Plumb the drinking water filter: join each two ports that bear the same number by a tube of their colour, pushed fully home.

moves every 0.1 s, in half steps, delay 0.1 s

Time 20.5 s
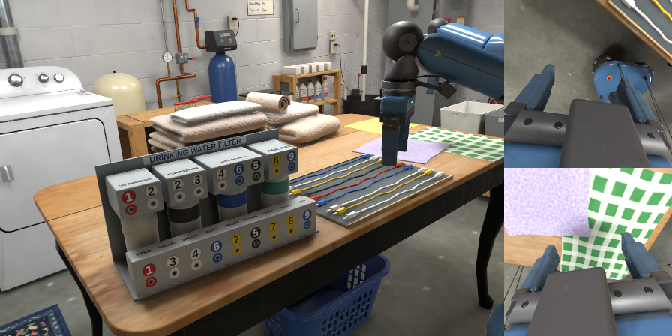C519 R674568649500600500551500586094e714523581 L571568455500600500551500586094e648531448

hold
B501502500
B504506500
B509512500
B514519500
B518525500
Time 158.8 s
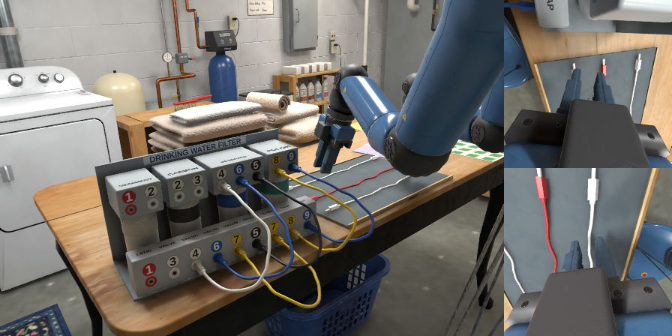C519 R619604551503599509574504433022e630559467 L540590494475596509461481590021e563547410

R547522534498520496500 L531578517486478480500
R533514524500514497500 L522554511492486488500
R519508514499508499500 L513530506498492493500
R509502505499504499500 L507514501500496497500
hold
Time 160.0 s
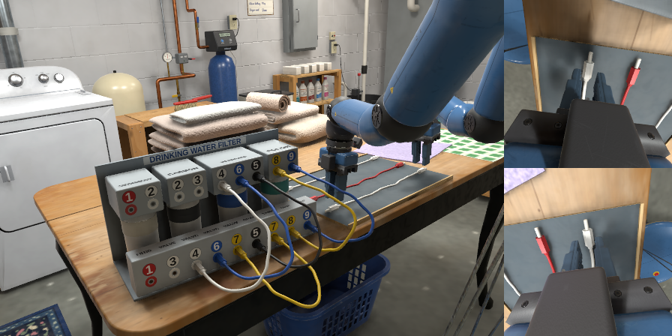C519 R631610559508600506562500421022e632557476 L548610498491599494444500583021e562537423

hold
hold
R501508499 L500510500
R501520499 L500520500
R500530500 L500528500501498499500
R500534500 L500534500
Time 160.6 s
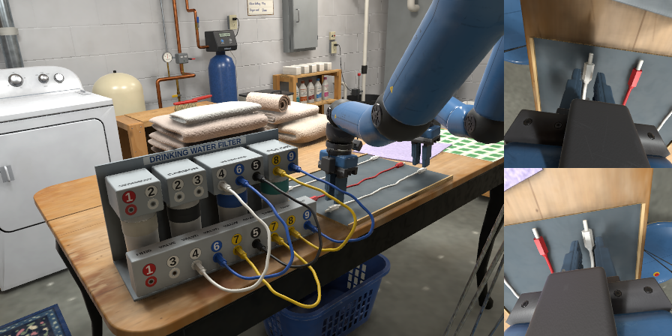C519 R631613559508600506562500421022e632557476 L548613498491599494444500583021e562537424

R500528500 L500528500
R500516500 L500516500500500500500
R500506500
hold
hold
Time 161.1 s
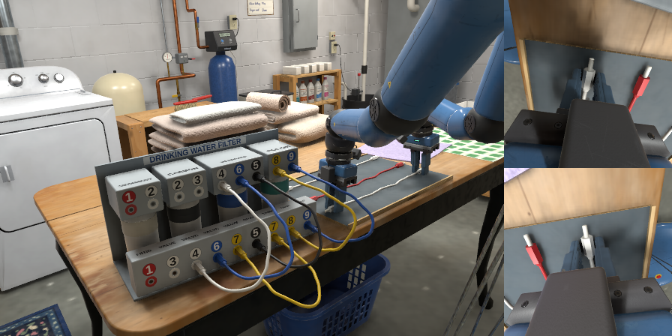C519 R631618559508600506562500421022e631557476 L548618498492600495443500582021e562535426

R500502500500500500478 L500502500500500500478
hold
hold
hold
hold
hold
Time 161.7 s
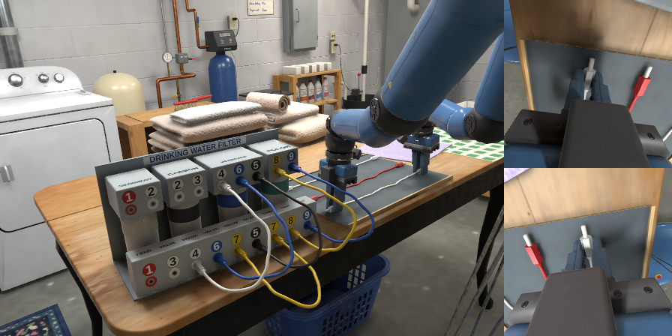C519 R631618559508600506562500421014e632557476 L548618498492600495443500582014e562535425

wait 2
R500488500 L499488499
R499472499 L498470496
R491460492501496499500 L499450486503504503500
R483452483501492499500 L500436470506510505500
R474454472503488500500 L500430455509514508500
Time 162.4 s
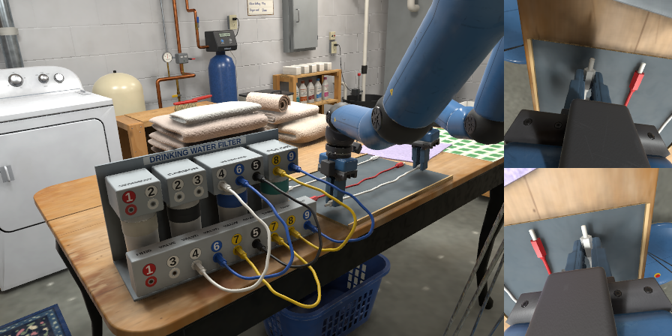C519 R630613559508599507563500422014e631557475 L548612497491600496444498583014e562539421

R467460465503486500500 L497428444509516511500
R459466458504482498500 L492426440512518513500
R450472450506478500500 L484422437517524517500
R441474442506474500500 L475416435521528521500
R431472433508472500500 L464410438524528524500
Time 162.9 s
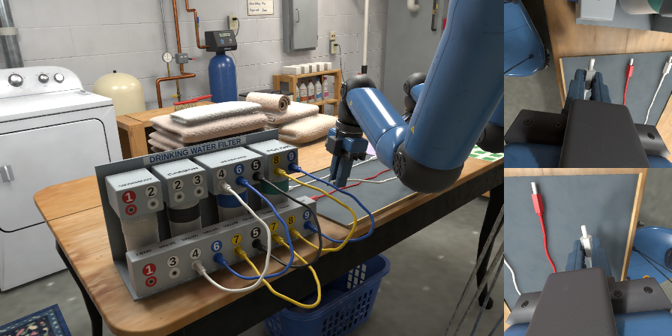C519 R618601547507599513576503435014e630560461 L546589481479597513463480591014e566555394

R424470426510470498500 L453410445521530524500
R419468420510468498500 L443424449515532522500
R415466418508466500500 L438444453511532518500
R413466417508466500500 L436468454504532514500
R412466416508468500500 L435486453499534510500
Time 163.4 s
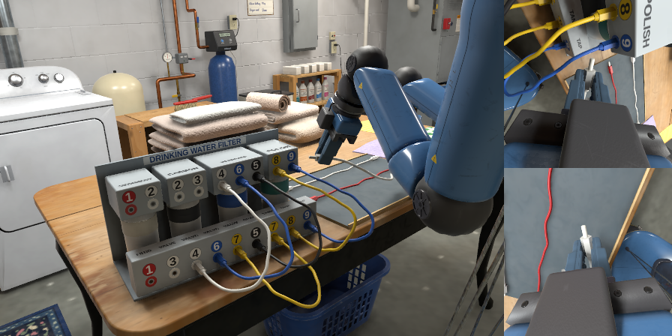C519 R596592526504597524592506461014e635561446 L532569466469588536496461592014e565560377

R409466413508468500500 L436496451498534509500
R407464412508468500500 L435500450496532507500
R408464410508470500500 L435500450496532507500
R409466413510470501500 L435500450499532507500
R407466415513472504500 L436500451499530507500
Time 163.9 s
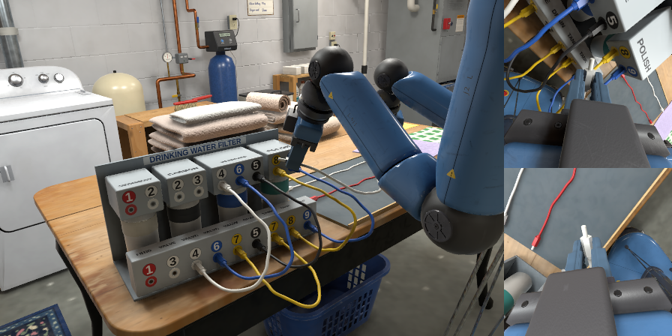C519 R572583501497594533599507490014e637561447 L514568452476587543528464589014e564560369

R406464413514474505500 L436500451499528507500
R403462413515474508500 L435500450499528507500
R400464416515474508500 L433500449499528507500
R395464422514476505500 L433500449499526507500
R391464427513476504500 L433500449500524508500
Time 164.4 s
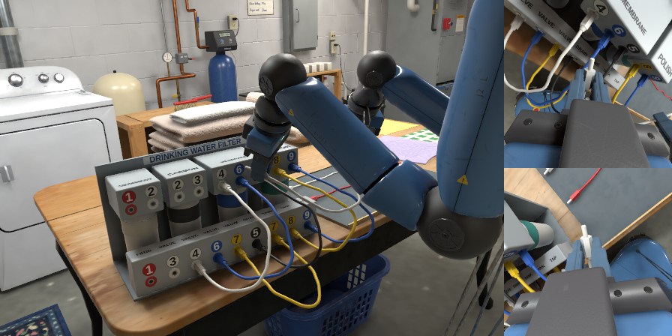C519 R549574480484589543598511514014e628561449 L498569440482586548551466579014e561560369

R390466428510476501500 L433500449500524508500
R389470433507478498500 L433504449499524507500
R389472444503480494500 L435520450496524502500
R387474455500480492500 L438540453490524496500
R384476474495480490500 L442564457481524488500
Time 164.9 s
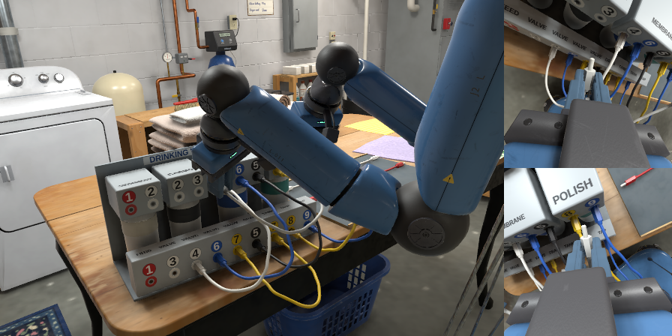C519 R516564460476585546593507537014e596553443 L477572424491586551571470563014e547558370

R382480494491484489500 L447584458474526485500
R380486511487486488500 L450598460471526482500
R384492519487486488500 L455600463473522482500
R402496520488488492500 L463584470479518487500
R424498516490492494500 L472566475485512492500
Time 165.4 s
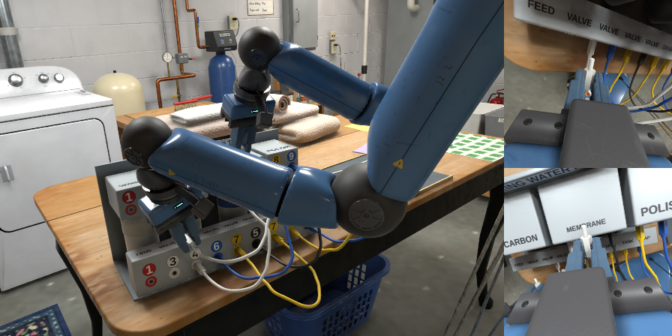C519 R484560460480591535587500549014e568534445 L464596413516594530580470552014e529551374

R452500511493496496500 L485540484493506496500
R476500508496498499500 L492520491497504497500
R493500505 L497506497
L500502500499500501500
hold
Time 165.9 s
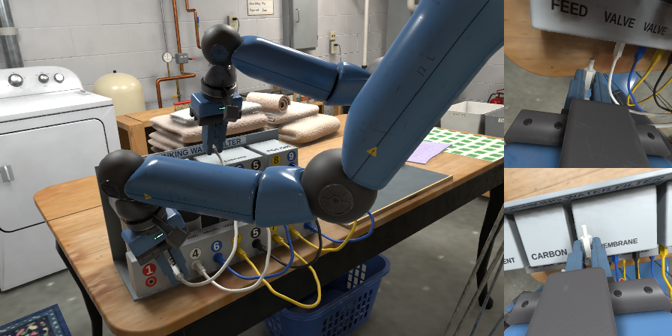C519 R474560462482593531585500552014e562527446 L460604410521595524581470550014e525549375

hold
R501506501 L502514507
R500514500 L505530512
R500520500 L507538517
R503522500 L505538518500502500500
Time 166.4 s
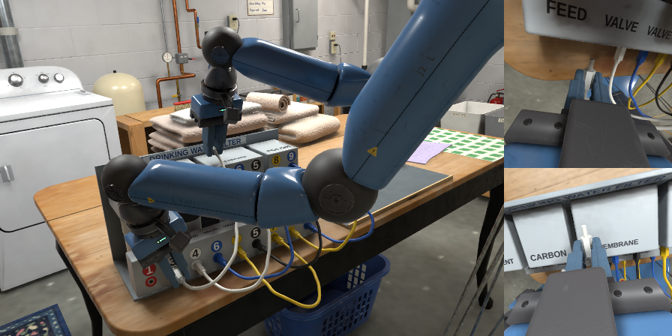C519 R474563462482593531585500552014e563527447 L461609412520595523581470550014e525549376

R503516500 L498524517
R500506500 L491506516
R500500500 L490498518
L491498519
L488498519501500501500
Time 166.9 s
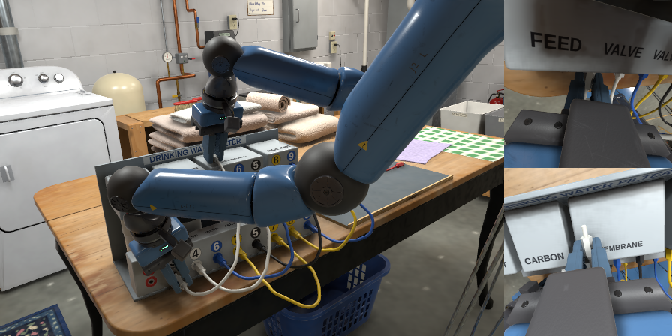C519 R474566462482593531585500552014e564528447 L459613417520595523582470549014e522546378

L490498518
L489498515
R499502501499500499500
hold
hold
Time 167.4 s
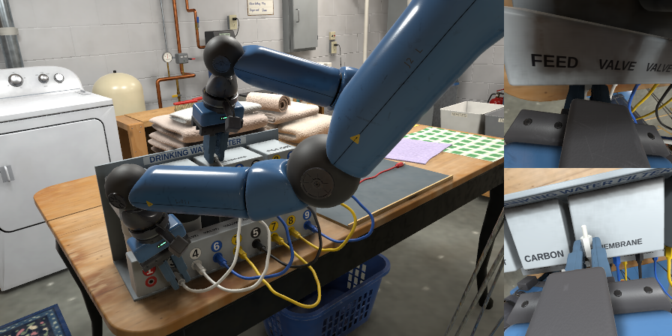C519 R475565462482593530585500552014e563528446 L458613418521595523582470549014e520545379

hold
hold
hold
hold
hold
R501512501 L492496512503498503500
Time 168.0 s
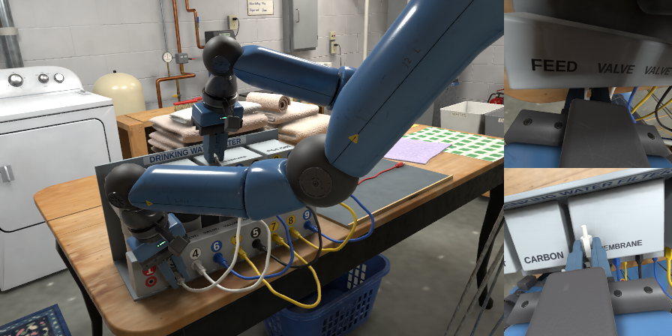C519 R475565462482594530585500552014e563528447 L458613419521595523582470549014e520545380

R504522498499500499500 L487496518504498504500
R504518498 L482494524
L479494527
L479494527
L479494527507498507500
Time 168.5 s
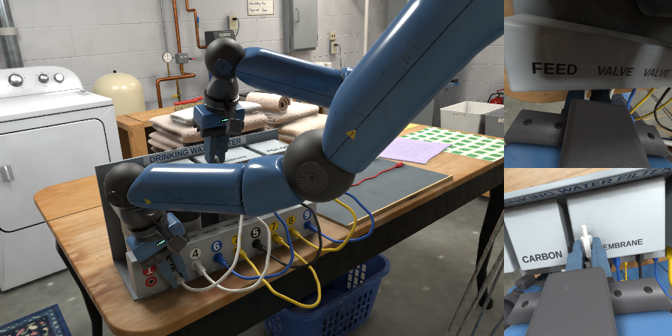C519 R475566462481593531585500552014e564528446 L458613419521595522581470550014e519543380

hold
L480494525
hold
R501520501 L480496525512498511500
R501522501 L480496528516496512500
L480494525507498507500
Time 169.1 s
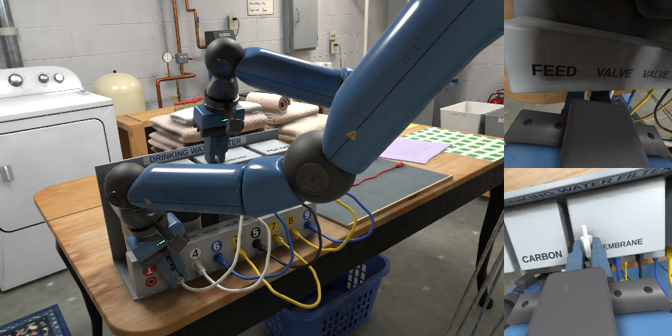C519 R475566462481593531585500552014e564529447 L457613420520595524582471549014e519544380

L480492525499500501500
L482490524496502499500
L482490524497502500500
L482492524506500505500
L482494524513498509500
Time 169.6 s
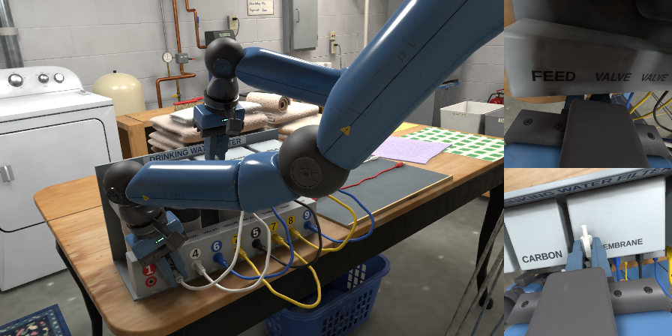C519 R475566462481593530585500552014e564529447 L457613420522596520582471550014e517543382

L482494524512498508500
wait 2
L482492524
hold
L488494516
L495498506503498503500
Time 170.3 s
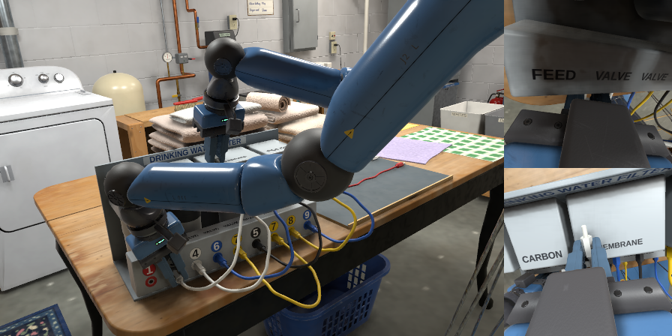C519 R475566462481593530585500552014e564529447 L457613420520595523582471549014e519544381

L501498499501500499500
L505500494500500497500
L508502494
hold
hold
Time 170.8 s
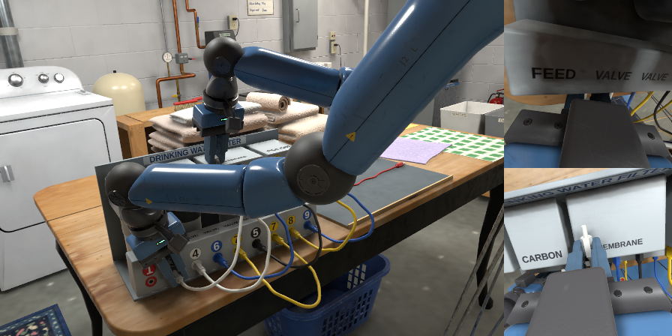C519 R475566462482594529585500552014e564528447 L457613420520595523582471550014e520544380

R503504505 L504502498500502497510
R502490504 L501502501500502497508
R500488503 L501502501
R500490500 L503502500499500499500
hold
R501498499 L500498500
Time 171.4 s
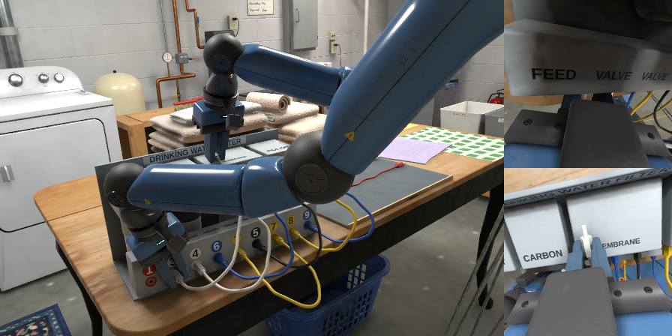C519 R475565462483594530585499552014e564528447 L457613420521595523582470550022e519544380

R506496490 L500486494
R514494475 L498470487501500501500
R526492456499500501500 L494442489508496509500
R532492443496500504500 L490412494514494518500
R529502446491500510500 L483386504521492527500
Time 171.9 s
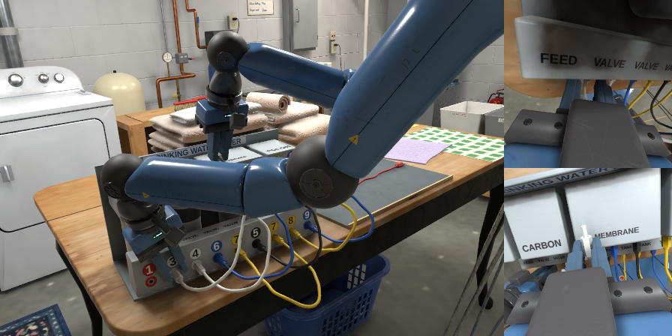C519 R478564457482594529585500552014e566531444 L456606419518595525582471550022e522546378

R520514454484500515500 L478374515526490534500
R514524464479500521500 L473374524522492536500
R505530470476498524500 L467380534515496535500
R502530477477498523500 L459402552502498528500
R500522482481500518500 L454428566487500521500
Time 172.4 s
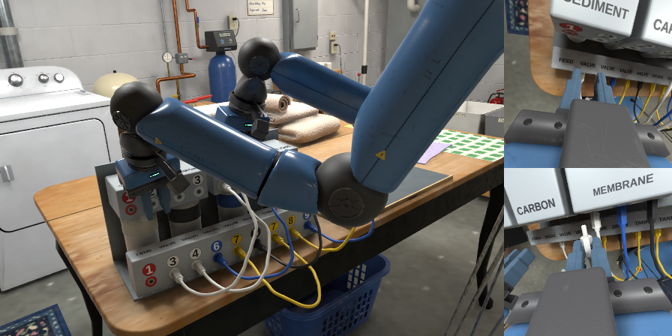C519 R483569444465593512583525550014e580543444 L449571424485589543585490552022e526549377

R502512489489500512500 L454462569482502508500
R501506496 L461490562483500498500
R499502499499498501500 L474504541488500495500
R499500499 L487506521
L496504507
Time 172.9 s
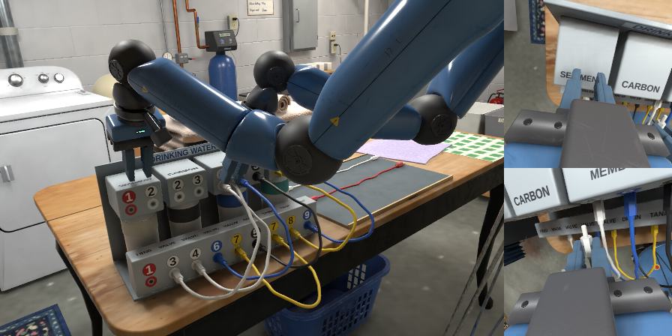C519 R483571442458591506580534549014e583546444 L439565439482593531586500552022e516540388

hold
hold
hold
R487512496496498496500
R473524492490496494500
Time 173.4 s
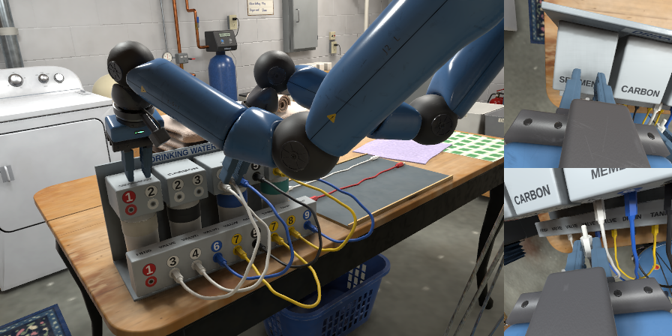C519 R483572441458591505580534549014e582545445 L439565440482593531586500552022e516539389

R458534490484494491500
R453538487482492490500
R465528491485494492500
R483514495
R490504505
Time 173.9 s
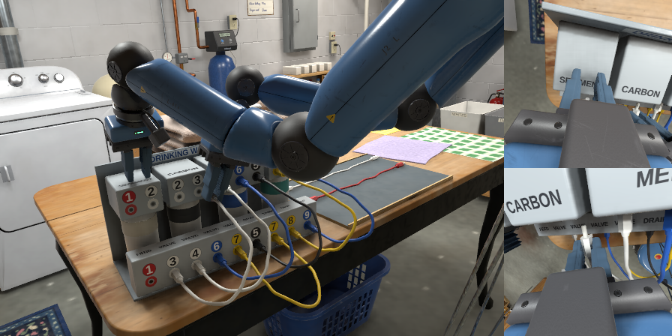C519 R474580439466594492580534549014e573538446 L438566440482593531586500552022e516539389

R491500513500500500500
R490498518
R488500519
R488500519
R490500520
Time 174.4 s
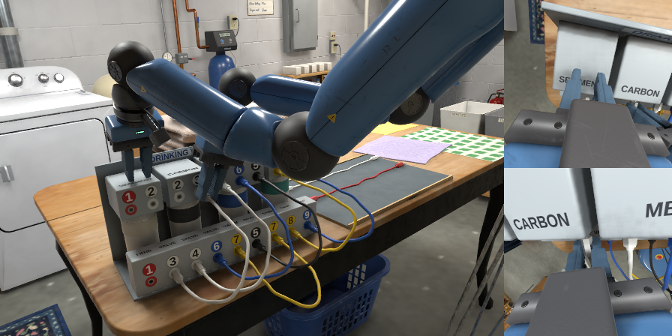C519 R470580442466594491580534549014e570535448 L439565440482593531586500552022e516539389

R491500516 L500500500
hold
hold
hold
hold
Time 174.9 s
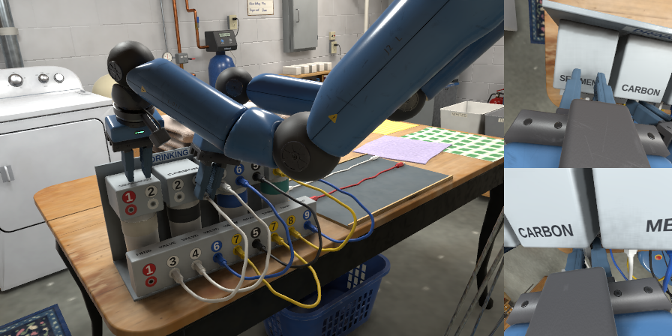C519 R470580444466594490580534549014e569534449 L439565440482593531586500552022e516539389

R492500515503502503500 L501514499499498499500
R488498522 L503524497497498497500
R486498528 L501520499
R482498532504504504500
R482498532
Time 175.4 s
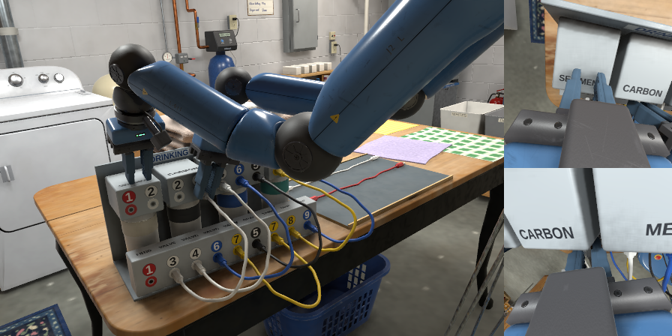C519 R469580444467594489580534549014e568533450 L439566440481593531585500552022e516539389

hold
hold
hold
R483498528
hold
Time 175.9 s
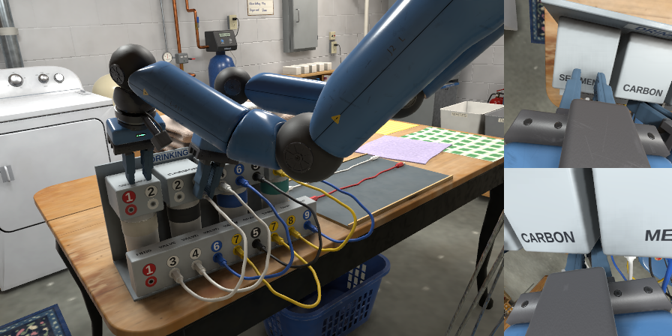C519 R469580445466594490580534549014e568533450 L439566439481593531585500552022e516540389

R490498518
R496500507503502503500
R501502499500500500500
R507502493499500499500
R507502493 L500518503499500499500
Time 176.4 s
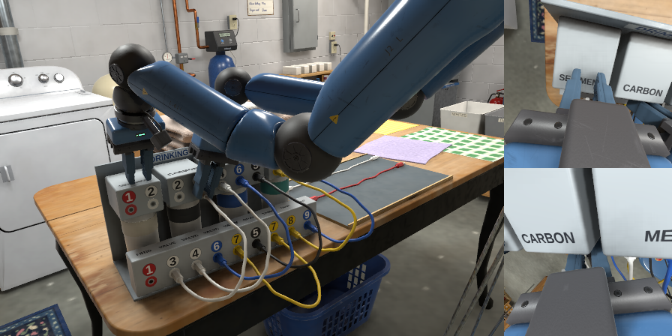C519 R469580445466593490580535549014e568534450 L439566439482594530585500552022e516540389

hold
R507502493
hold
R507502493498500496510 L500516503
R503502497498500496503 L500502503
R500502500500498497508 L500488503
